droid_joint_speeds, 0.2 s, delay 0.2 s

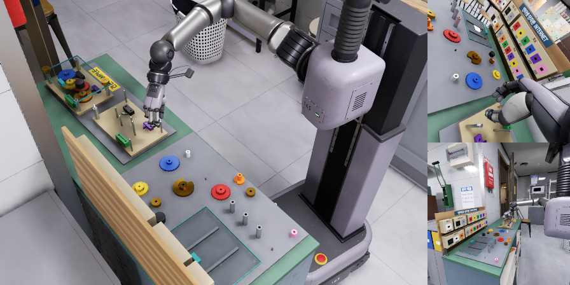R joints 129 77 48 105 -70 -50 -22, 491 -260 111, 0 0 -100, 75 66 0, 25, tips 12 21 104, 20 58 106, 6 58 105, -8 34 55. Torso joints 657. Base. Camera 845 648 1054, -35 -58 -74, -85 52 0

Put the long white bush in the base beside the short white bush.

[-0.17, -0.15, -0.22, 0.38, -0.61, 0.42, 0.68, 0.69, 0.000, 0.000, 0.000, 0.000, 0.000, 0.000, 0.000, 0.000, 0.000, 0.000, 0.000, 0.000, 0.000, 0.000, 0.000, 0.00]
